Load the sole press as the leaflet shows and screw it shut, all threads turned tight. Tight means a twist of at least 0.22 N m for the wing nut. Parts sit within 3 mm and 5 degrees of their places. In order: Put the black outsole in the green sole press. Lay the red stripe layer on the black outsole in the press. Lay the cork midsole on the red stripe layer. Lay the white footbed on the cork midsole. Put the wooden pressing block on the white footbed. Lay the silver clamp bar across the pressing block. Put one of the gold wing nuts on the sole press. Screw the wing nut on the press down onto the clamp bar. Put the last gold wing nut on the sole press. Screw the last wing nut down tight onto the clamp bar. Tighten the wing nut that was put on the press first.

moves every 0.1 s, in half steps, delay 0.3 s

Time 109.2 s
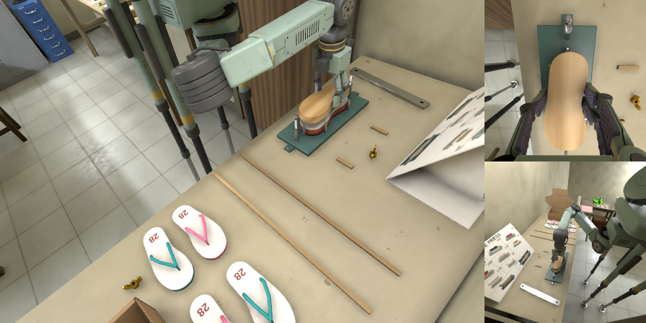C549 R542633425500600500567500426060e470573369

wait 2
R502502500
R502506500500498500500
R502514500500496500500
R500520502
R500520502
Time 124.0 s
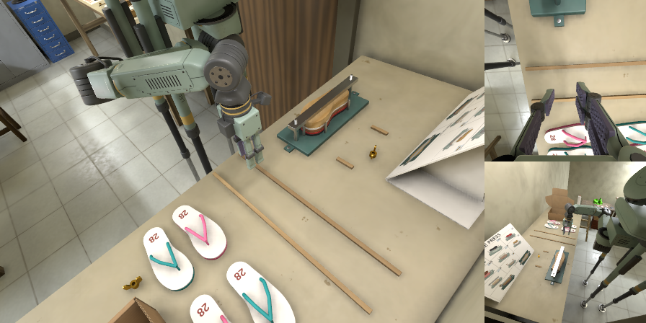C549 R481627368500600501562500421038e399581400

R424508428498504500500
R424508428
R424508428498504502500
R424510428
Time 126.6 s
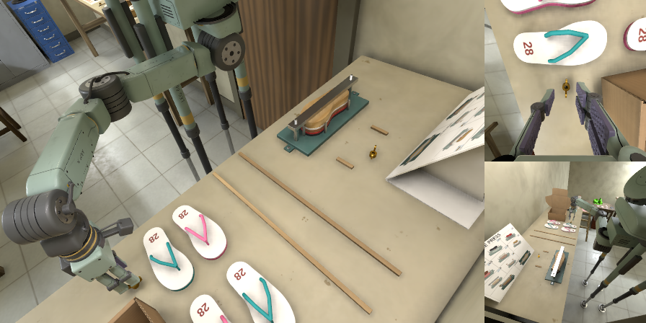C549 R414638305500600500556500417038e402590394

R498546498
R500526500
R500512500
R500504500
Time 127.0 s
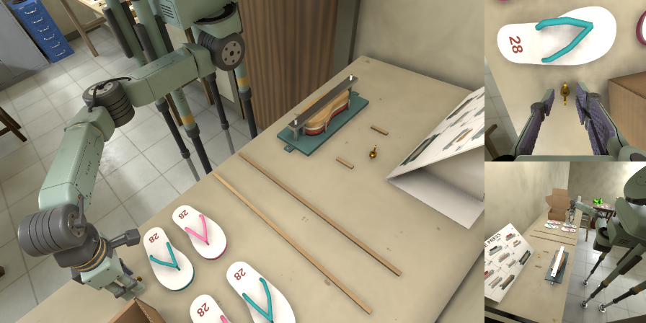C549 R414648304500600500554500416038e402594393

hold
R500500500500500500471
hold
hold
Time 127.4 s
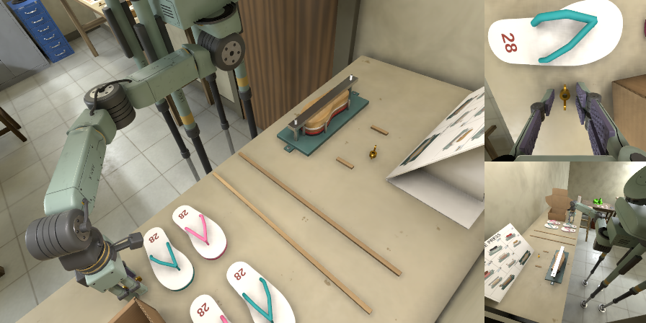C549 R414650304500600500554500416038e402596393

hold
hold
hold
hold
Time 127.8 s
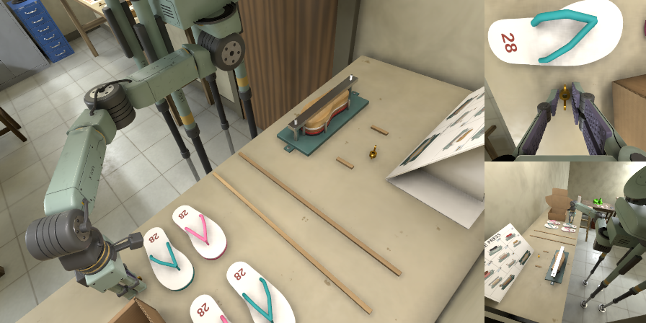C549 R414650304500600500554500416019e402596393

hold
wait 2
R500488500
R502472502
R512448512
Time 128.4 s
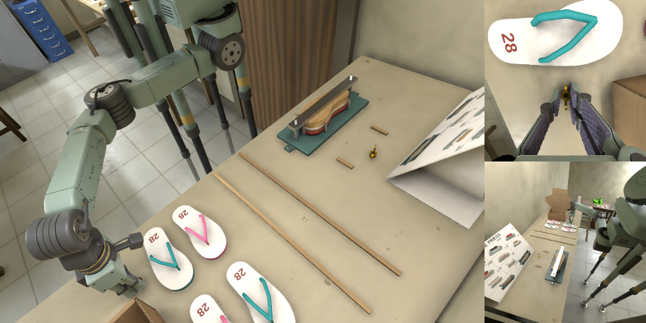C549 R414650304500600500554500416015e402596393

R525430523500498500500
R543430539500488500500
R563442554502476500500
R574462564502470500500
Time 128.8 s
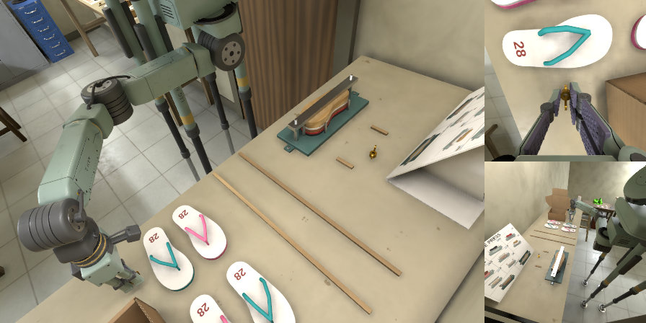C549 R415642306500600500555500416015e402593394

R580474568502466498500
R580482570502464498500
R580488570502460498500e489476524
R582492570502456498500e493472520
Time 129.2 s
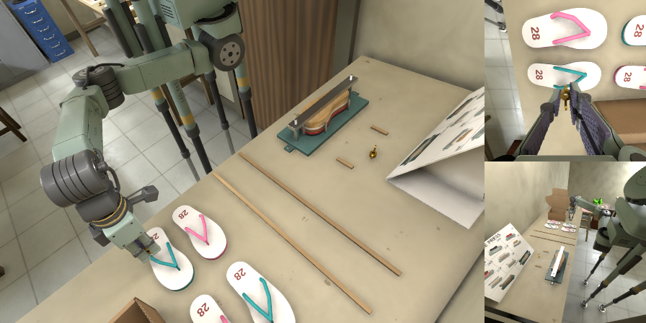C549 R429631318499600499569500428015e398586400

R584492572502452498500
R582492570502450498500
R584492572502448500500
R582490572502448500500
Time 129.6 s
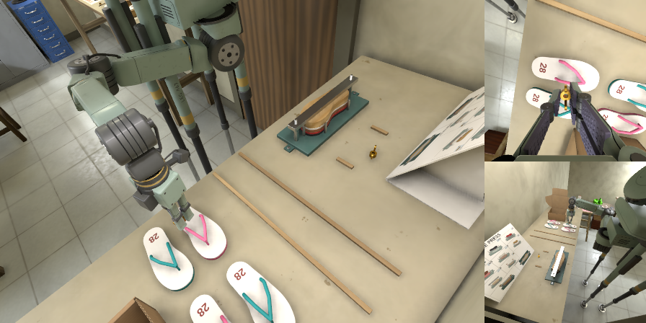C549 R447628333499600499588500452015e395582406

R582490570502446498500
R582490570502446498500
R582490570502446500500
R584490570500448500500
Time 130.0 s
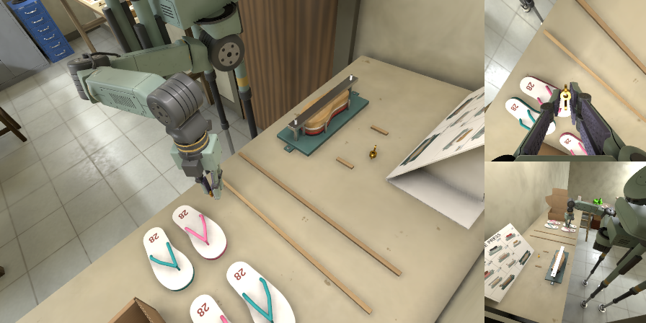C549 R465626349499600499599501489015e395581405

R584492572500448498500
R584492572502450498500
R584490572502454498500e549486455
R584490572502460500500e559478452
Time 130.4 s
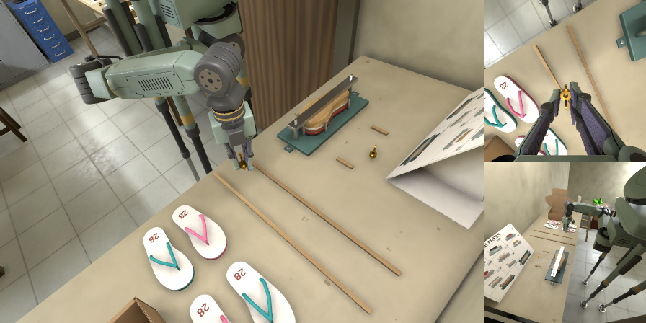C549 R482624364499600499596501528015e400580399

R582490570502466500500e563478452
R584494572502470498500e573478452
R580496568502474498500e575478456
R570500560500474498500
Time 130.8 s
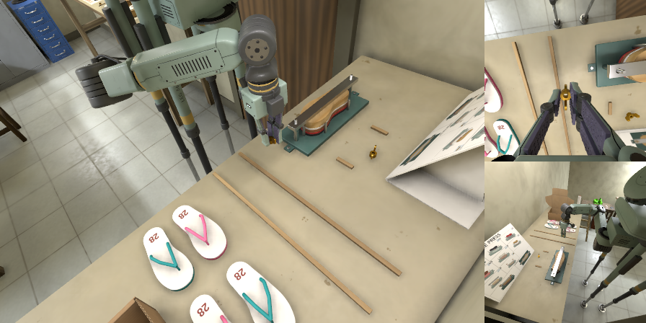C549 R500622380499600500581501558015e410577390

R555506547500478498500
R533510527502486498500
R516510514502492500500
R506506504
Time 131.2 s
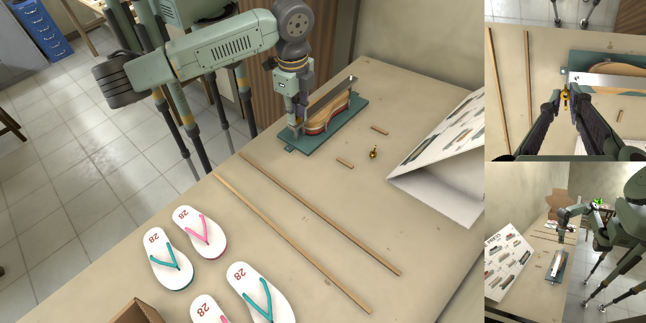C549 R516622394500600499568501573015e426572380

hold
hold
hold
hold
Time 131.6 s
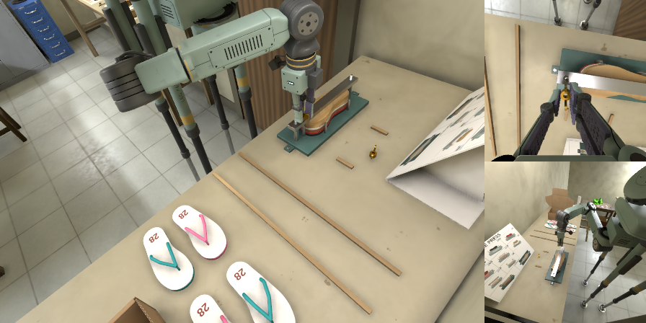C549 R519623397500600500564500577015e432573377

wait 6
R490504510
R482508518
R482512518
R484514514500500500500
R490516508
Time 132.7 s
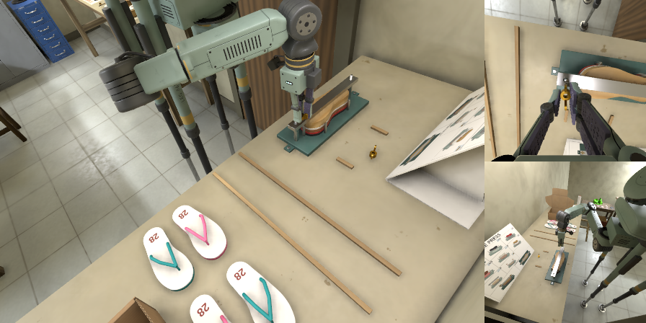C549 R518624398500600500564500577015e431573378

R496512504
R500506500
hold
hold
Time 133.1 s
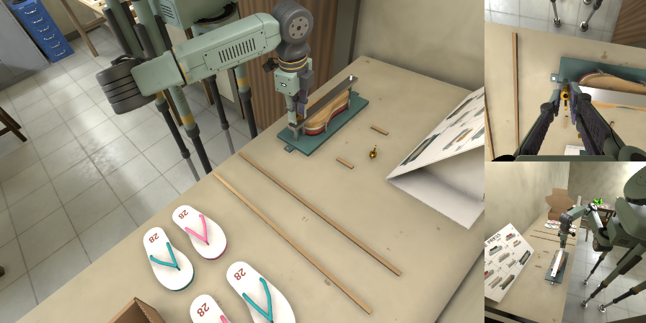C549 R515627400500600500564500577015e428574378

hold
R500508500
R500514500500508500500
R500510502500548500500e494474512
R500504502502590500500e494460518
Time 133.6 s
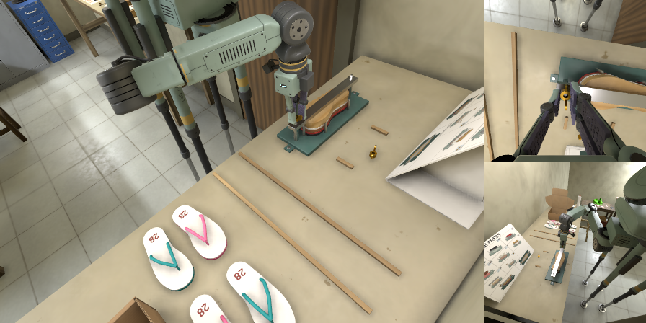C549 R515627400500600500564500577015e428575378

R500504502502608500500e496478510
R500504502502612500500e500496502
R502504502502614500500e500496502
R502504502500612500500e500502498
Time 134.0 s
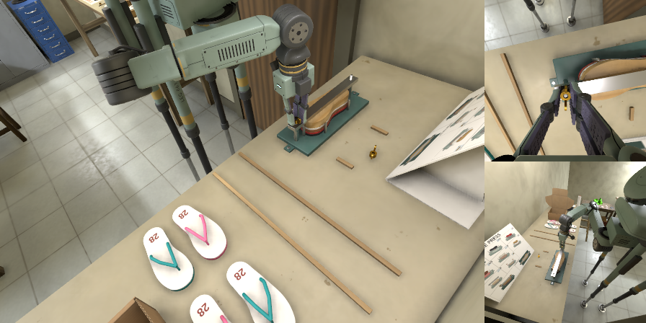C549 R515629400500600500591500541015e427570380

R502504502500616500500e502514492
R502504502502614498500e500502500
R502504502502614498500e498500500
R502504502500614500500e502508494
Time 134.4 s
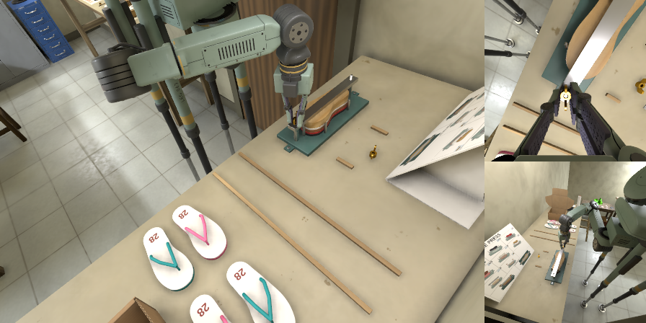C549 R515629401500600500591500459015e427569381

R502504502500616500500e502498500
R502504502502614498500e500504500
R502504500502616498500e500508498
R502504500502614500500e502500500
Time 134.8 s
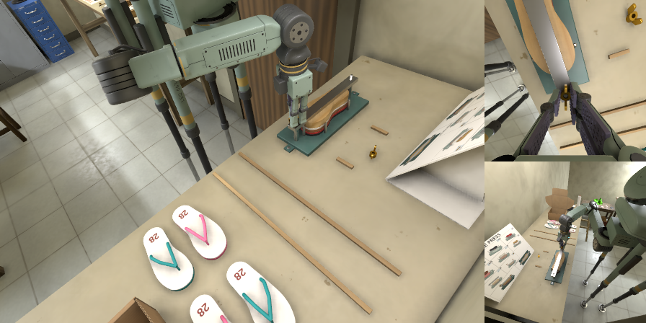C549 R516629401500600500530500404015e428570380

R502504500500614500500e502500498
R502504500500612500500e500494502
R502504500502612500500e500498500
R502504500502614500500e500508496
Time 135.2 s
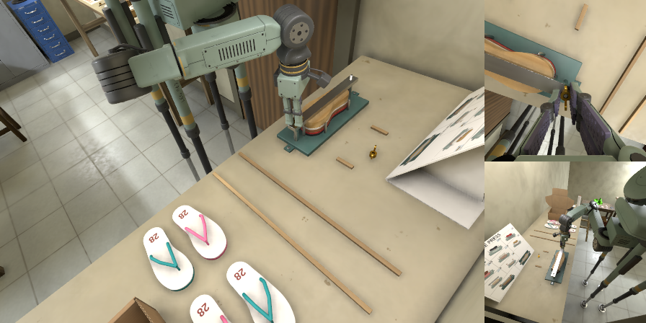C549 R516629401500600500446500416015e428570381

R500502500500614500500e498500500
R500502500500614500500e498500500
R500502500500614500500e498494502
R500502500500616498500e498498502
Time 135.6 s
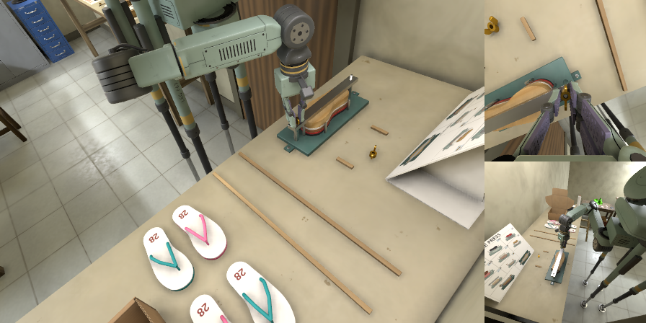C549 R516629401500600500401500484015e428570380

R500502500500614498500
R500502500502602500500e495460522
R500502500502568500500
hold
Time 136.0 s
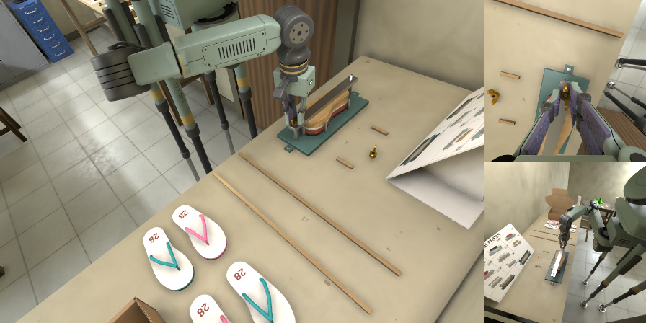C549 R516629400500600499423500564015e428569381

R500502502500504500500
hold
hold
R500502502500450500533
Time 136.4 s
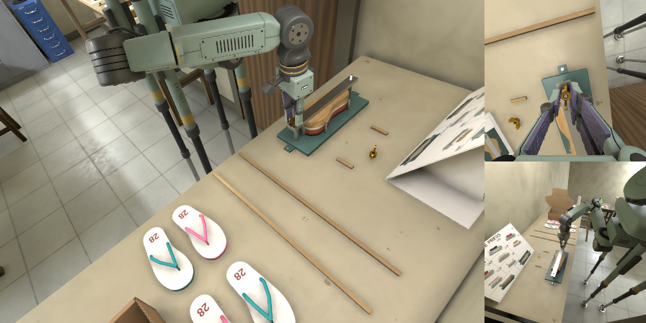C549 R516629400500600500454500589015e427563384

R502502502500404500500e505558468
R502502502500384500500
R500500500500384500500
R500500500498384500500
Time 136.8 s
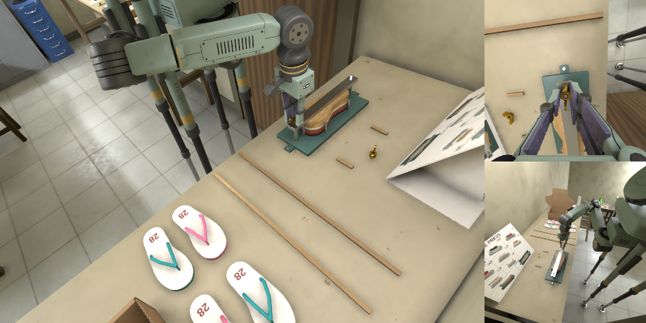C549 R516629401500600500435500576018e427564384

R500500500498386500500e515560476
R500500500498386500500e514542484
R500500500498386500500e510518494
R500500502498386502500e502498498
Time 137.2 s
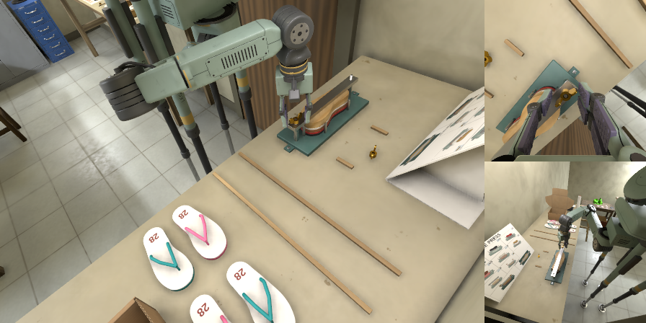C549 R516629401500600500400500500048e429578377

R500500502500384502500e504506496
R500500500500388500500e498496502
R500500500500386500500e498496502
R498500500498384500500e498498502
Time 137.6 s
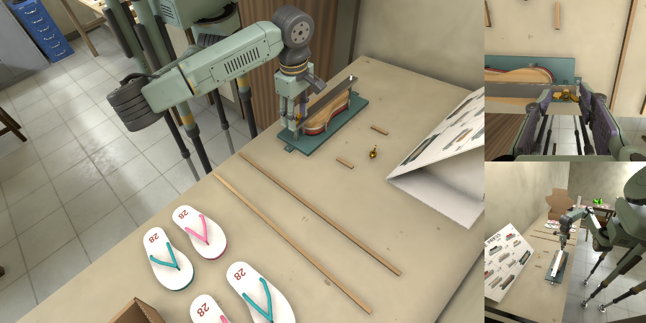C549 R516629401500600499435500424049e430583375

R500500500500386500500e498498502
R500500500500386500500e500502500
R498500500498386500500e498498502
R498500500498386500500e500502500
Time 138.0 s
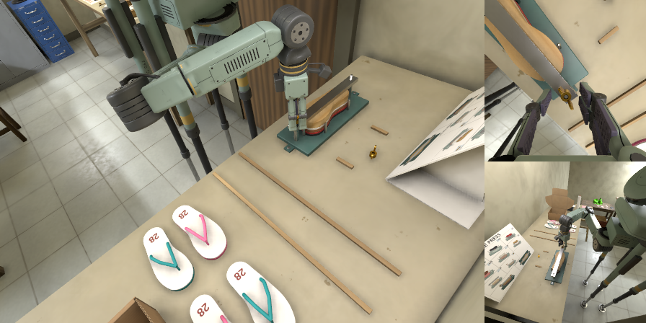C549 R516629401500600500514500401049e430583375

R500500500500388502500e500500498
R500500498500388500500e500498502
R500500500500386500500e500502500
R500500500498386500500e500494502
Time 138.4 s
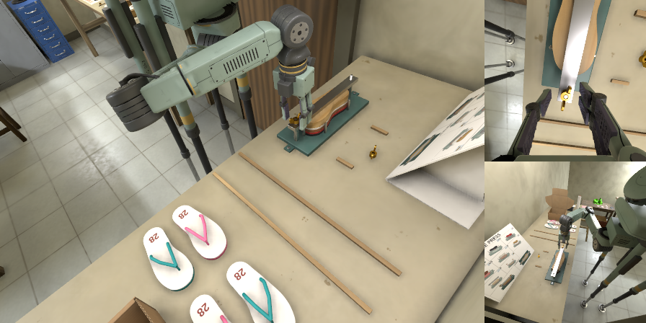C549 R516629401500600500584500446049e430583375

R500500500498386500500e500504498
R500500498498386500500e500496502
R500500498500388500500e500502500
R500500500500386502500e502502498
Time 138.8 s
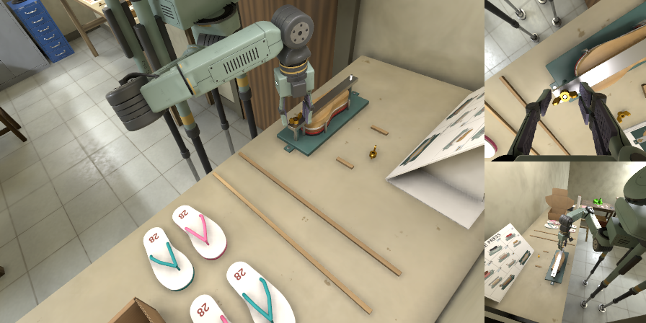C549 R516629401500600500596500528049e430583375

R500500500498386500500e506518494
R502500500498386500500
R502500500500394500460
R500500500500432500500
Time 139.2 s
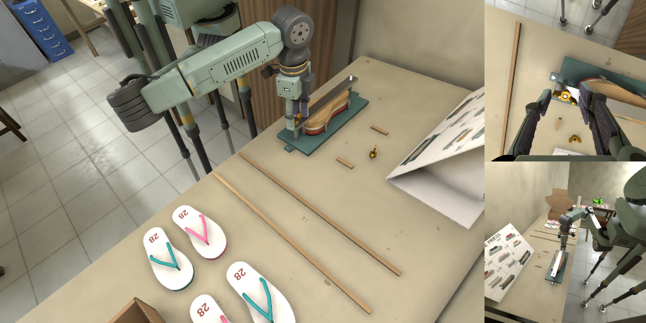C549 R516629401500600500542500591049e430584375

R500500500
hold
R500500500500500500500
hold
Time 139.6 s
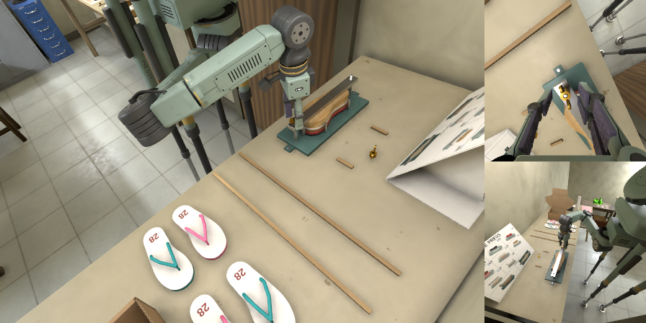C549 R516629400500600500482500598041e433592372

hold
hold
hold
R500500500
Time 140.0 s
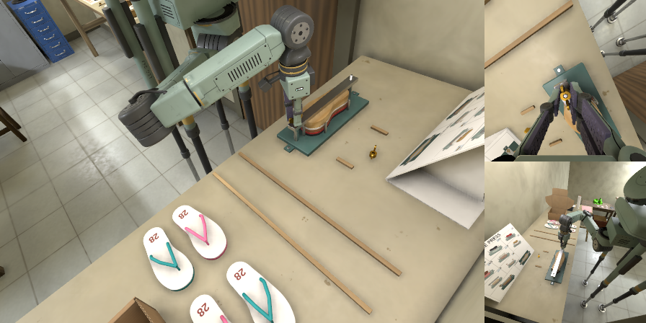C549 R516629400500600500481500598016e433592372

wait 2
R500500500500548500500
R500500500500596500500e484450514
R500500502500614500500
R500500502502612500500
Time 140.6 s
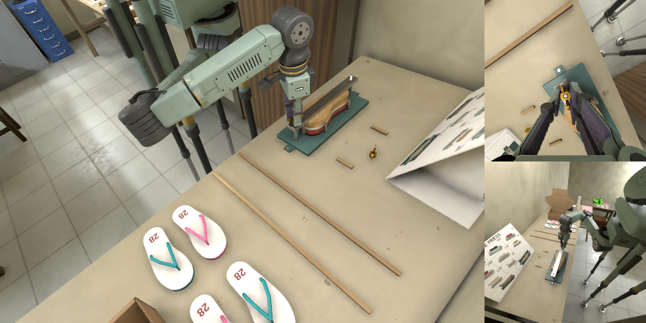C549 R516629400500600500485500599015e433592372

R500500502502612500500e485442522
R500500502502612500500
R500500502502612500500
R500500502502612498500e494472514
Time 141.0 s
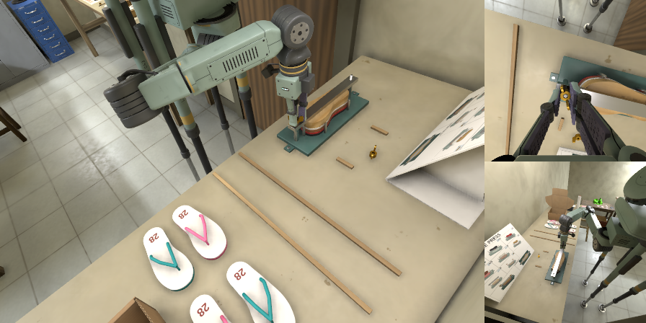C549 R516629400500600500564500577015e430581376

R500500502502614498500e496482510
R500500502502616498500e498494504
R502500502502614498500e502508498
R502500502502612498500e500500502
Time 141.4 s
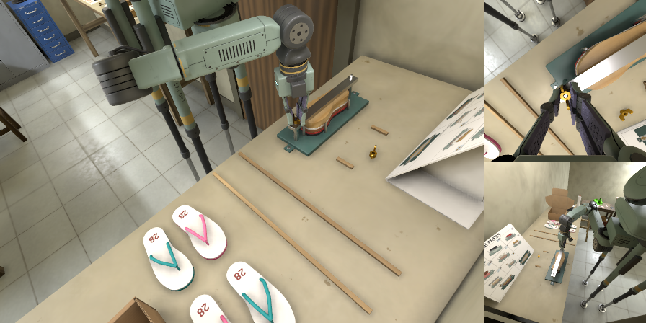C549 R516629400500600500600500502015e428571380

R502500502500612498500e500502500
R502500502500614498500e502508496
R502500502502616498500e500502500
R502500502502612498500e500502500
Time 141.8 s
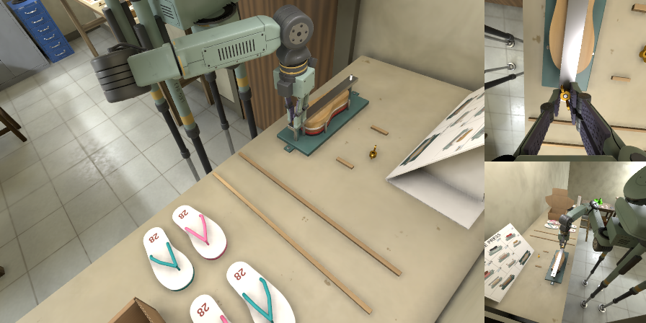C549 R516629401500600500568500427015e427569381

R502500502500616498500e502504498
R502500502500616500500e502502498
R502500500502612500500e502508496
R502500500500614498500e500502500
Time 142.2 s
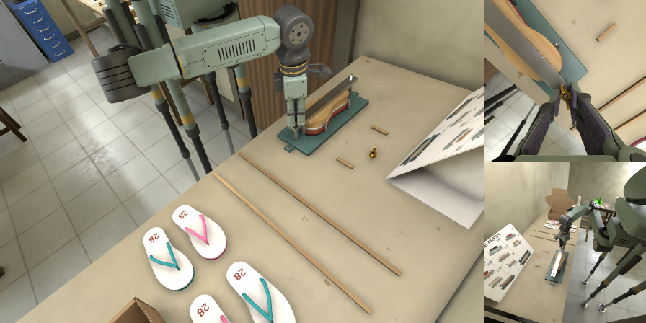C549 R516629401500600500488500401015e427569381

R502500500500612498500e500496502
R502500500500614500500e502504496
R502500500502612500500e502500500
R502500500502614498500e500500502
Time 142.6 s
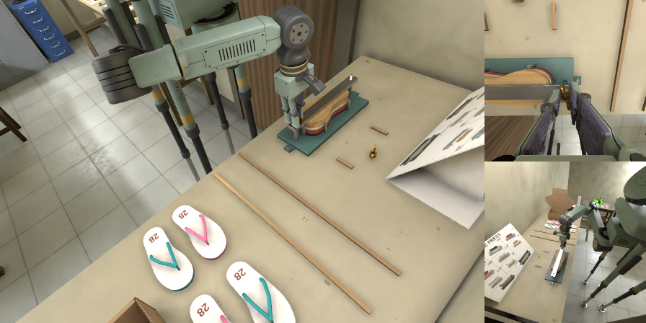C549 R516629401500600500417500444015e428570381

R502500500500614498500e500500500
R500500500500614500500e498494502
R500500500502614500500
R500500500502604500500e495452526
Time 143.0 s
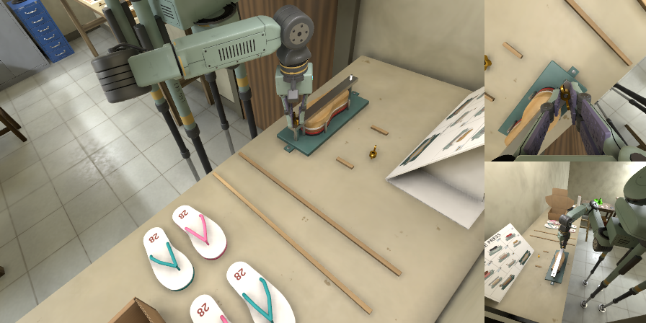C549 R516630401500600500403500525015e428569381

R500500500500568500500
R500500500500526500500
hold
hold
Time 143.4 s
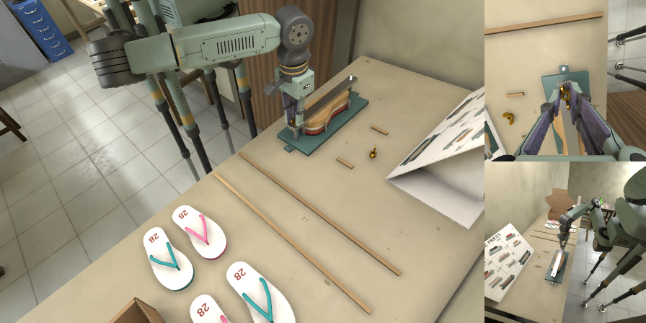C549 R516630400500600500450500587015e427563384

R500500500500452500534
R500500500500404500500e503560468
R500500500500386500500
R500500500500386500500
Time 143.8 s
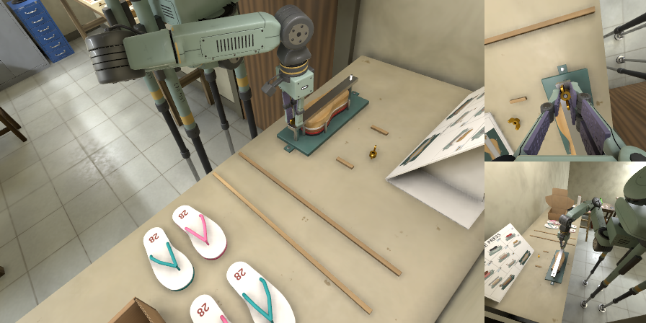C549 R516630400500600500450500587015e427562385

R502500502498386500500
R502500502498386500500e515562474
R500502500500384500500e514544484
R500502500500384502500e506518492
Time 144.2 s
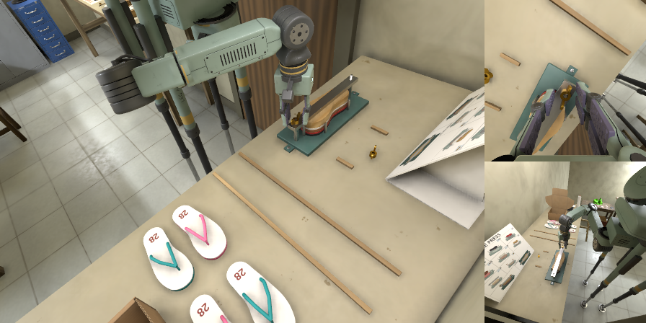C549 R516629401500600500402500520042e428574378

R500500502498384500500e502498500
R500500502498386500500e502504498
R498500500498386500500e498496502
R500500500500386500500e498502500
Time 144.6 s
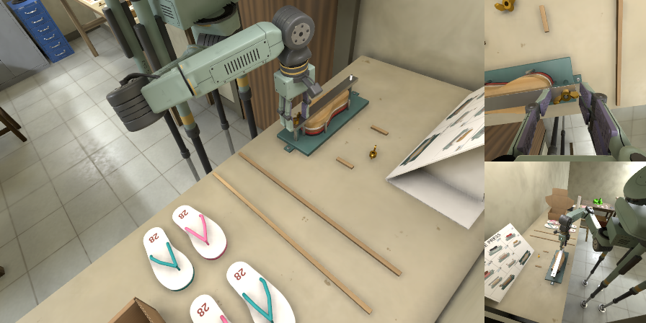C549 R516630401500600500421500439049e430583375

R500500500500384500500e500498502
R500500500500384500500e500496502
R498500500498384500500e500502500
R498500500498386500500e498496502
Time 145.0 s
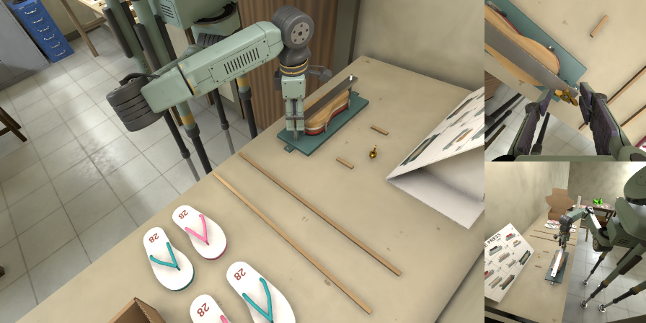C549 R516630401500600500495500400049e430583375

R498500500498386500500e500504500
R500500498500384502500e500502498
R500500498500384502500e500498500
R500500500498384500500e500500500
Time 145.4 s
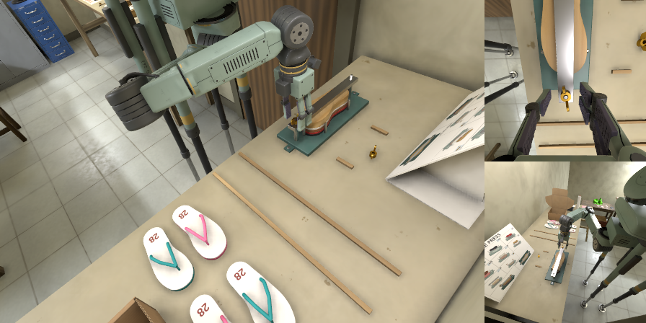C549 R516630401500600500572500431049e430583375

R500500500498386500500e498494502
R500500500500384500500e498506498
R500500498500388500500e498498502
R500500498500384500500e504508498
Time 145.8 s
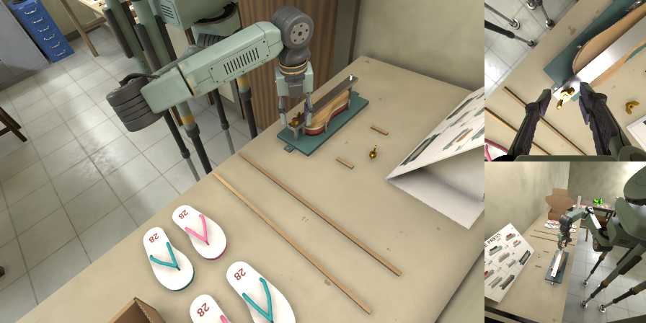C549 R516630401500600500599500511049e430583375

R500500500498386500500e504506498
R502500500498386500500e506516494
R500500500498386500500
R500500500500394500460
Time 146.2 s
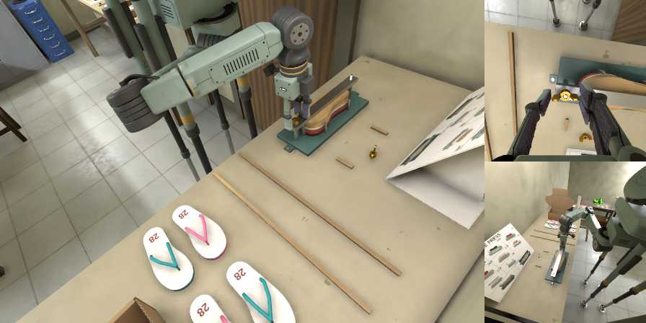C549 R516630401500600500557500582049e430584375

R500500500500434500460
R500500500498474502460
hold
R500500500500500500500
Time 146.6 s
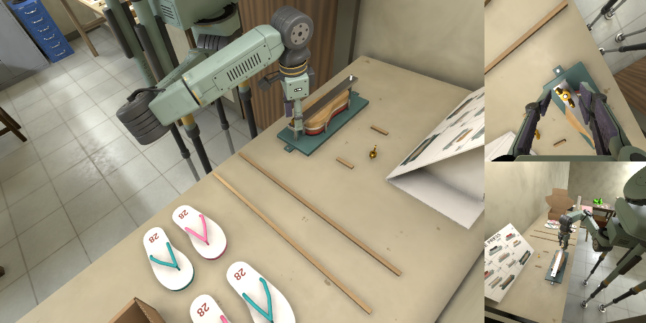C549 R516629400501600500481500598047e432591373

hold
R500500498
hold
hold
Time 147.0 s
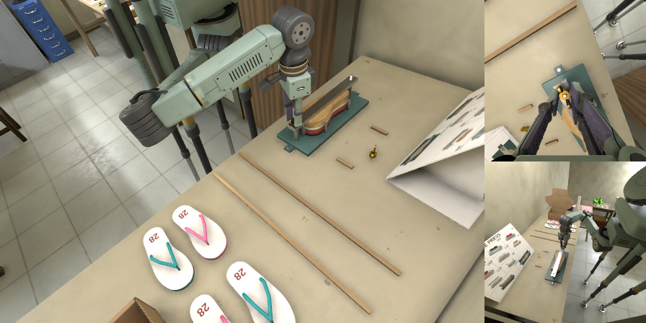C549 R516630401500600500476500597017e433592372

hold
R500500500500548500500e492470508
R500500500502596500500
R500500500502614500500
R500500502502614500500e483442520
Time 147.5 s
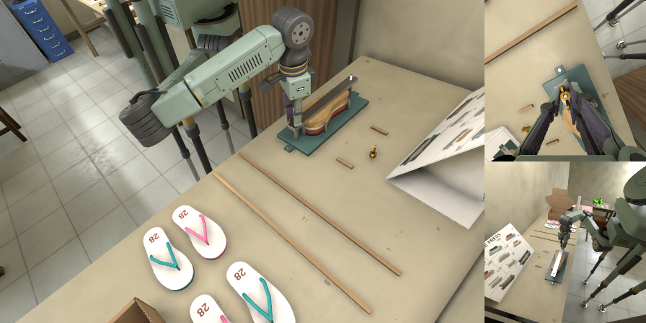C549 R516630400500600500476500597015e433593372

R500500502500616500500
R500500502500616500500
R500500502502614498500
R500500502502614498500e492470516
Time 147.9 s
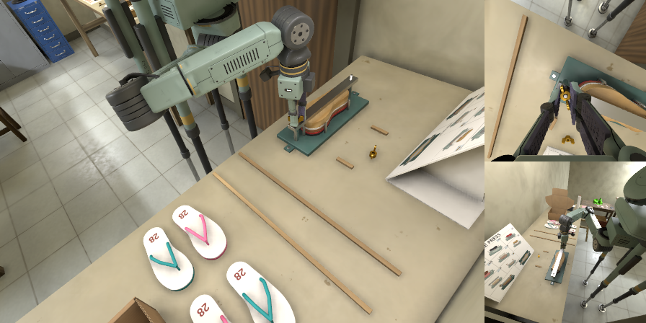C549 R516630400500600500551500586015e430581376

R500500502502614498500e496480512
R500500502502612500500e498494502
R500500502502616500500e502510494
R502500502500616498500e500500500
